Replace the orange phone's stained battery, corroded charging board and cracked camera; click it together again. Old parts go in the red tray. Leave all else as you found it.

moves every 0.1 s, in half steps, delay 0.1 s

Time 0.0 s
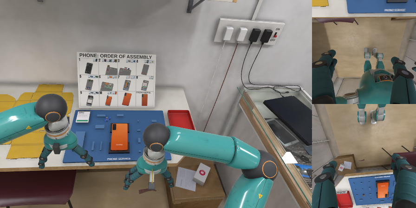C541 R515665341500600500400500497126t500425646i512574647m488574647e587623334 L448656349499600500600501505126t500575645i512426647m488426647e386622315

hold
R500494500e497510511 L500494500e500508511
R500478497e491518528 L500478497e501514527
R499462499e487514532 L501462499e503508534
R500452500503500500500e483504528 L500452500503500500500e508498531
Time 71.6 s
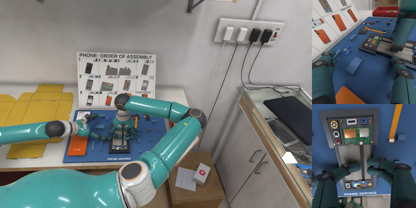C541 R485708421502600501600498509008t500487629i512512630m488512630e554644396 L457703431567550556556517419126t500574646i512426647m488426647e347677375

Rt500504500i500496501m500496501
Rt500498501i500496501m500496501
R503506500i500496500m500496500 Lt500503499
Rt500499500i500501500m500501500
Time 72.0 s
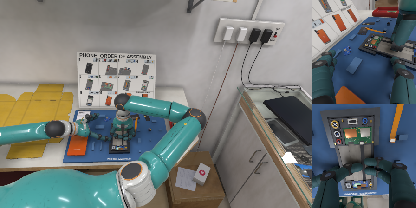C541 R485708421502600501600498509002t500488629i512508630m488508630e554644396 L457703431566550556556517419126t500574646i512426647m488426647e347677375

Rt500502499i500500499m500500499
Rt500503499i500500499m500499499
Ri500499500
R503502500
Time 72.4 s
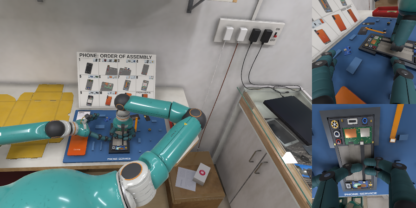C541 R485708421502600501600498509002t500488628i512507630m488508629e554644396 L457703431566550556556517419126t500574646i512426647m488426647e347677375

R503498500
R503490500
R503482500t500503499i500498499m500498499
R503476500
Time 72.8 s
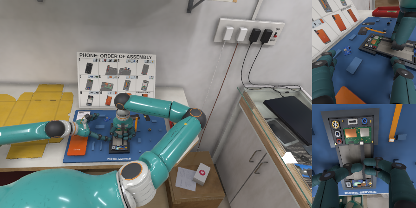C541 R485706421502600500600498509002t500489629i512507630m488508630e554643396 L457703431567550556556517419126t500574646i512426647m488426647e347677375

R501474501m500497499
R501474501
R501484501
hold
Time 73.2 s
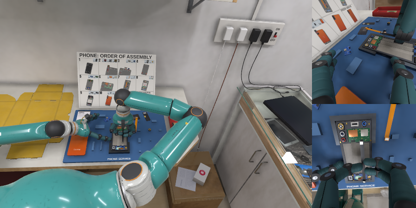C541 R485700421502600501600498509002t500489629i512507630m488508630e554641395 L457703431567550556556517419126t500574646i512426647m488426647e347677375

hold
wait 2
R521500501500468500500e513490487
R538498502499434499500 Lt500504499
R545496500499420501500
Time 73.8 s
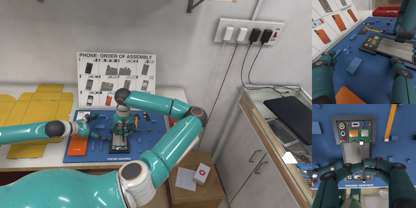C541 R487700421502600501598498519002t500489629i512507630m488508630e556640394 L457703431567550556556517419126t500574646i512426647m488426647e347677375

R545498500499418501500
R547498502500416500500 Lt500504498
R547498502500416500500
R547496502500416500500 Lt500504497
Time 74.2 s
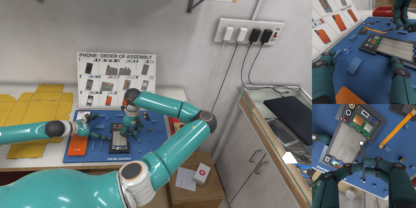C541 R498699421501600501563499578002t500489629i512507630m488508630e564639385 L457703431567550556556517419126t500575646i512426647m488426647e347677375

R547498502500414500500
R544500502499416499500
R541504502499424499500
R538516502500452500500
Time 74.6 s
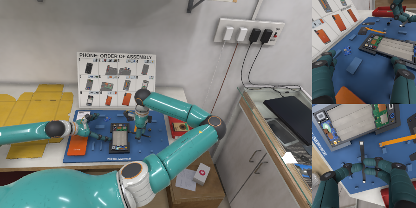C541 R506699421501600501512499599002t500489629i512507630m488508630e568637380 L457703431566550556556517419126t500575645i512426647m488426647e347677375

R533522502
R520516500
hold
Lt500504499
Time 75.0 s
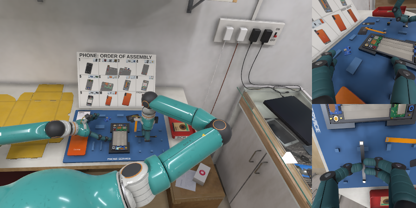C541 R512702421501600501491499600002t500489629i512507630m488508630e571637375 L457703431566550556556517419126t500575645i512426647m488426647e347677375

Lt500503499
hold
Lt500503499
Lt500502499
Lt500502500
R501504501
R501512501499498501500
R501522501t500504498i500499500m500498499
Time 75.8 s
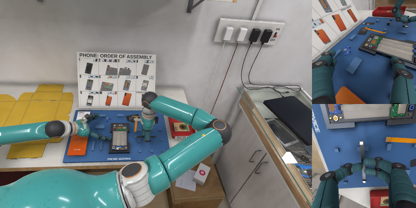C541 R512703421501600501491499600002t500489629i512507630m488508630e571637376 L457703431567550556556517419126t500574646i512426647m488426647e347677375

R501526501e496498504
R501524501500498500500e496498504
R501516501t500503498e501506501 Lt500503498
R501510501e501508501
